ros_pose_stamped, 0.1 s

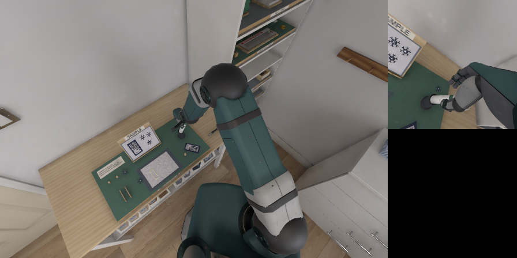R 469 393 178, 0 0 -100, 74 67 0, 42, tips 15 18 124, 21 75 125, 4 75 126. Base. Camera 4 190 971, 49 13 -86, 25 -97 0
pose: {position: {x: 0.4689, y: 0.3931, z: 0.1776}, orientation: {x: 0.404, y: 0.915, z: 0.000, w: 0.000}}
gripper: {position: 0.0422}
thumb: {thumb_x: 0.0148, thumb_y: 0.0179, thumb_z: 0.1242}
index: {index_x: 0.0208, index_y: 0.0753, index_z: 0.1254}
middle: {middle_x: 0.0037, middle_y: 0.0750, middle_z: 0.1256}
base: {forward: 0.0000, left: 0.0000, turn_left: 0.000}

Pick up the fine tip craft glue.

pose: {position: {x: 0.4859, y: 0.3825, z: 0.1750}, orientation: {x: 0.419, y: 0.908, z: 0.000, w: 0.000}}
gripper: {position: 0.0424}
thumb: {thumb_x: 0.0148, thumb_y: 0.0174, thumb_z: 0.1242}
index: {index_x: 0.0208, index_y: 0.0752, index_z: 0.1254}
middle: {middle_x: 0.0037, middle_y: 0.0749, middle_z: 0.1257}
